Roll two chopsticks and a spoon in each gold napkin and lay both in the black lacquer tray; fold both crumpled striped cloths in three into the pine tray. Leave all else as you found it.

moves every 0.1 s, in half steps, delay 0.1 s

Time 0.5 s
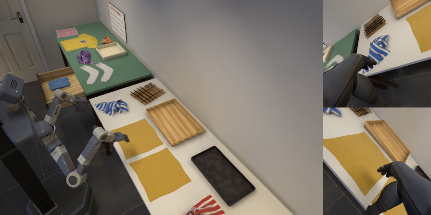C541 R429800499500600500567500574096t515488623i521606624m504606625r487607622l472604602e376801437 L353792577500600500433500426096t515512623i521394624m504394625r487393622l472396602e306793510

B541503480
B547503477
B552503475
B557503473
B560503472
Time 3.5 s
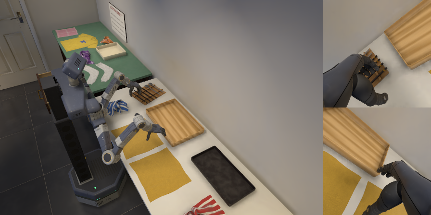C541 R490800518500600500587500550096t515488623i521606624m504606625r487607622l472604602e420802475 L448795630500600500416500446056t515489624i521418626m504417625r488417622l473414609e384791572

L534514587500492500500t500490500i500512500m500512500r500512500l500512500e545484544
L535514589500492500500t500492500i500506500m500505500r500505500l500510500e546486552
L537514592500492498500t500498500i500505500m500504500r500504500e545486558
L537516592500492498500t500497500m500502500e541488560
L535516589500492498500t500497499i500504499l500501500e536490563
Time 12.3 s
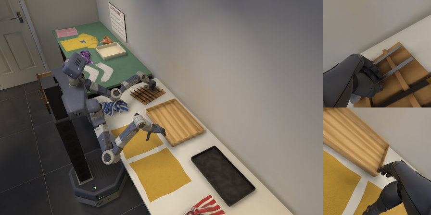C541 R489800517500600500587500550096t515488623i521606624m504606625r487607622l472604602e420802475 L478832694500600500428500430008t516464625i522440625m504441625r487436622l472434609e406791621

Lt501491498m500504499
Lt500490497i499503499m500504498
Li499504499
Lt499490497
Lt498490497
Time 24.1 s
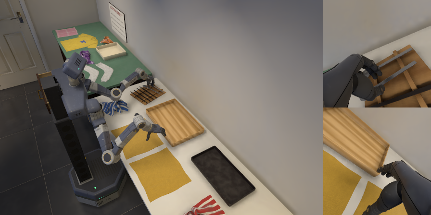C541 R489800517500600500587500550096t515488623i521606624m504606625r487607622l472604602e420802475 L475824695500600500436500423021t515471624i523435626m506435626r490460566l479461560e407789619

L496502501500498500500
hold
L496500501
L496502501
L496502501500498498500
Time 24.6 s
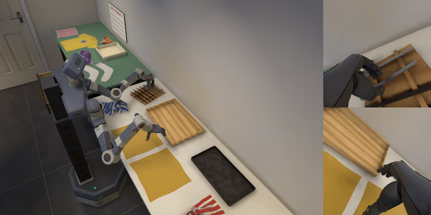C541 R489800517500600500587500550096t515488623i521606624m504606625r487607622l472604602e420802475 L474824696499600500437500422021t515471624i523435626m506435626r490460566l479461560e406789619

L496502501
L496502501
L498502502
L498502502500498500500
L496504501
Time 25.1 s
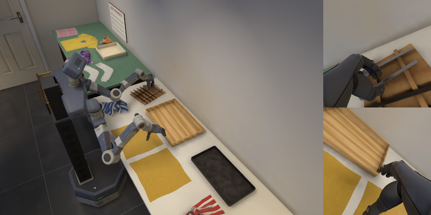C541 R489800517500600500587500550096t515488623i521606624m504606625r487607622l472604602e420802475 L474825696500600500438500422021t515471624i523435626m506435626r490460566l479461560e406790619

hold
L498502502
L498502502
L496504501
L496504499500498500500
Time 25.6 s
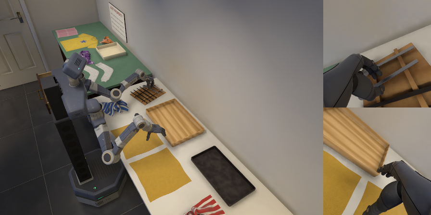C541 R489800517500600500587500550096t515488623i521606624m504606625r487607622l472604602e420802475 L474826696500600500439500421021t515471624i523435626m506435626r490460566l479461560e406790619

L498502500
L498504500
L498506502
L498508502e500496498
L496512501
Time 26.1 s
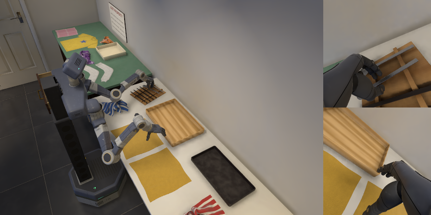C541 R489800517500600500587500550096t515488623i521606624m504606625r487607622l472604602e420802475 L474828696500600500439500421021t515471624i523435626m506435626r490460566l479461560e406791619

L498512500
L498514500
L498512500
L496508499
L496504501
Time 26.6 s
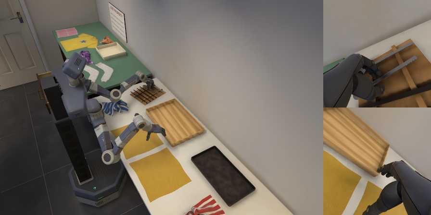C541 R489800517500600500587500550096t515488623i521606624m504606625r487607622l472604602e419802475 L474832696500600500439500421021t515471624i523435626m506435626r490460566l479461560e405792619

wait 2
L498498500
hold
Lt500495500i500506500m500505500
hold
Li500507500m500506500
Lt500496500i500507499m500506499
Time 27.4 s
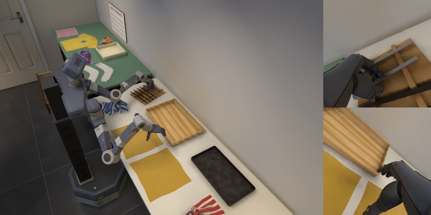C541 R489800517500600500587500550096t515488623i521606624m504606625r487607622l472604602e419802475 L474832696500600500439500421013t515468624i523439626m506439626r490460566l479461560e405792619

Lt500496500i500507499m500506499
Lt500501500i500506500m500501500
Lt501494498i499502499m500502499l500500499
Lt501487496i499504498m500504498r500500497l500500497
Lt502480493i498506496m500507496
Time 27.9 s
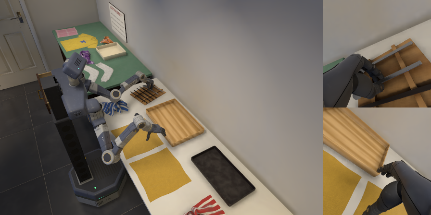C541 R489800517500600500587500550096t515488623i521606624m504606625r487607622l472604602e419802475 L474832696500600500439500421007t515467625i524446626m506443625r490460566l479461560e405792619

Lt502483494i498508496r500500497l501500497
Lt502483494i498510496m499509496r500500497l501499498
Ll501499498
Lr500500497l500500498
Ll500500498
Lr500499497l500500498
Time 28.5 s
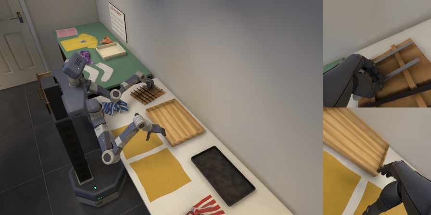C541 R489800517500600500587500550096t515488623i521606624m504606625r487607622l472604602e419802475 L474832696500600500439500421005t515464624i524445625m506444625r490460560l479460555e405792619

hold
Lm500508496r500499498l500499498
hold
L498496500r500499498
L498492500
L498488502
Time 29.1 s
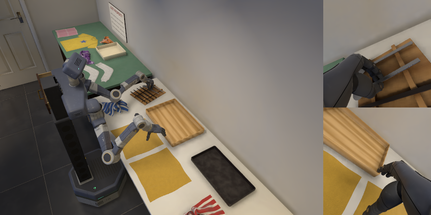C541 R489800517500600500587500550096t515488623i521606624m504606625r487607622l472604602e419802475 L474832696500600500439500421005t515464624i524445625m507444625r490458557l478459552e405792619

L496486501
L496486501
L498486500
L498490500
L498492502
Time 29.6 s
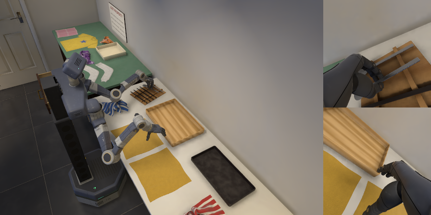C541 R489800517500600500587500550096t515488623i521606624m504606625r487607622l472604602e419802475 L474828696500600500439500421005t515465624i524445625m507444625r490458556l478459552e406791619

hold
hold
hold
hold
Ri501500500r500494501l500499500
Ri502500500m501500500r500467498l502482507
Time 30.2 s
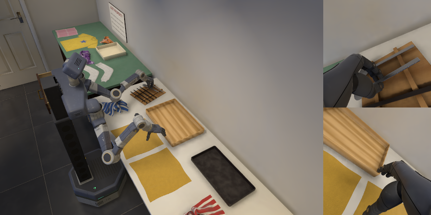C541 R489800517500600500587500550096t515488623i521606624m504606625r487607622l472604602e419802475 L474828696500600500439500421005t515465624i524445625m507444625r490458556l478459552e406791619

Rm502500500r502439474l505451500
Rm502500500r502446453l507438474
Ri501500500r504471452l505457454
Rr502495472l503486462
Rr500499489l501500481
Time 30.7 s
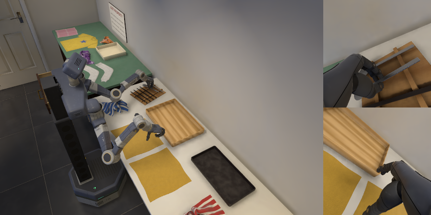C541 R489800517500600500587500550096t515488623i523605624m506606625r490541574l478538571e419802475 L474828696500600500439500421005t515465624i524445625m507444625r490458556l478459552e406791619

Rr500500495l501501493
R497498504t500507501i500490501m500493500 L496496501
R496498511t500512501i500485501m500488500 L494492501500502500500
R492498521t500512501i500487500m500488500 L491484505
R490498535500498500500t500513500i500489500m500488500 L488476508500502500500
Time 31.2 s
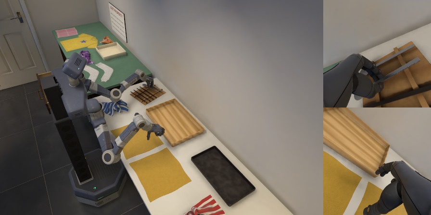C541 R489800519500600500587500550083t515497624i524593626m506597625r490540566l479539560e420802475 L473827696500600500438500421005t515465624i524445625m507444625r490458556l478459552e406790619

R488498547t500513500i500488500m500488500 L486468512500504500500
R486498560500498500500t500513500i500488500m500488500 L484464511
R482498570500498500500t500512500i500488500m500488500 L482462513500504500500
R481498578500496498500t500511500i500488500m500488500e531494518 L479462515500506500500
R480498584500496498500t500509500i500488500m500488500e537490521 L477466516498506500500
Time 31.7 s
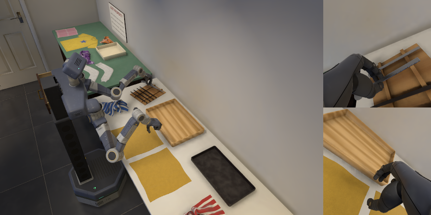C541 R486800534500600500586500552046t515516624i524575625m506579625r490540566l479539560e425802479 L470818699500600500436500423005t515465624i524445625m507444625r490458556l478459552e407787620

R479498590500496500500t500509500i500495500m500488500 L477472514498506500500
R478498594t500509500i500496500m500495500 L475476516500504500500
R476498595500496500500t500503500m500496500 L473482516500506500500
R476498593t500501500i500499500m500499500 L471486517500506500500e502490502
R476498593500496498500t501506499i500496499m500495499r500500499l500500499 L465488516500506500500t503483494r499499499l500499499
